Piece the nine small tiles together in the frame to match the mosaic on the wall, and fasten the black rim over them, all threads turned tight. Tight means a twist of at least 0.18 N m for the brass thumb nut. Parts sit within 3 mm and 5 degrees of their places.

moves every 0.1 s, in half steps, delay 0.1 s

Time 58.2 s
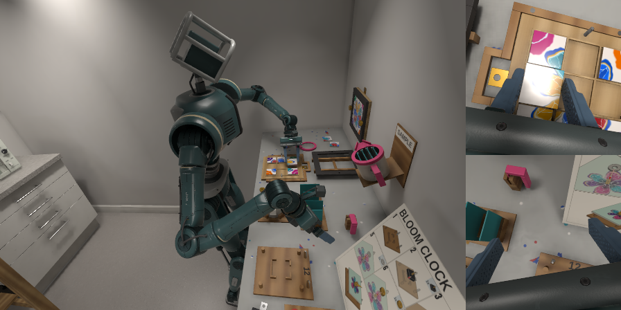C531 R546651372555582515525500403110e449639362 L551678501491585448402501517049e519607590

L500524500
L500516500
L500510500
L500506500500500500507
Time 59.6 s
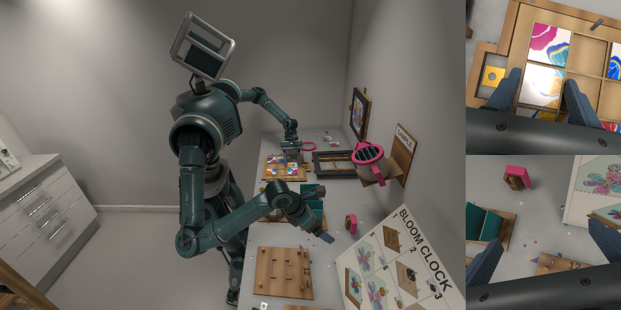C531 R546651372555582515525500403110e449639362 L551683501490585448402500517056e520609589

L500448500500500500508
L503444501500498500500
L505456502500494500500
L520474507498476501500
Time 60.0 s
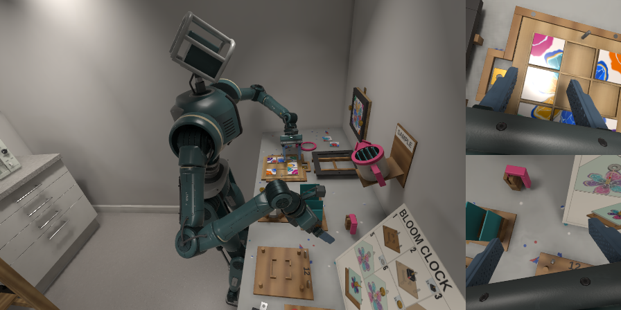C531 R546651372555582515525500403110e449639362 L552672501492585448401500515064e519605591

L536492515498456501500
L552500522500438500500
L564500526499424498500
L570500528497418499500
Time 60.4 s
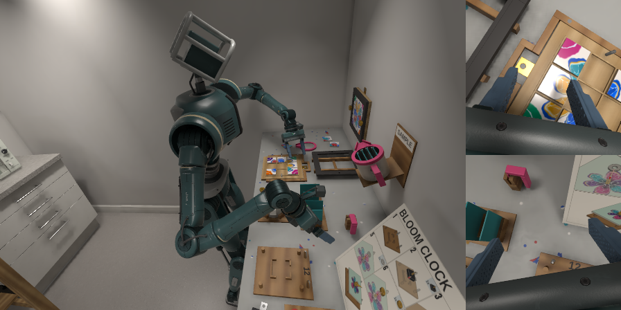C531 R546651372555582515525500403110e449639362 L563671505515585449404500472064e515603594

L571500532497414499500e500502500
L569500532498414501500
L569498532497412499500
L569500532499412498500
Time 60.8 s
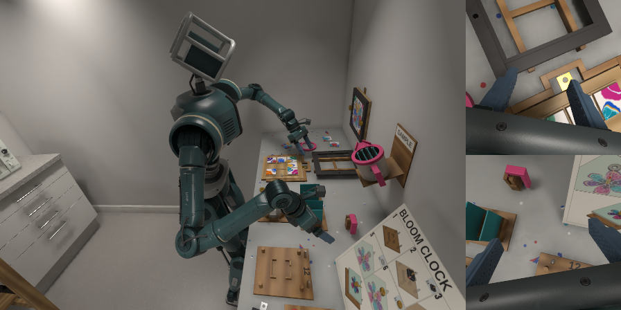C531 R546651372555582515525500403110e449639362 L578671512544584468441500420064e517606592

L570500534499412498500
L568500535499414498500
L565500534499414498500e545534445
L563500533502414499500e550532437
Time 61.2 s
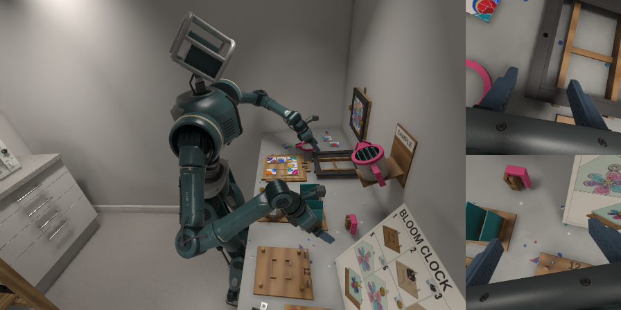C531 R546651372555582515525500403110e449639362 L593671519555583501502500400064e524614583

L563500533502414499500e553530427
L561502534501414497500
L560500532501414497500
L557504529500418500500e559488411
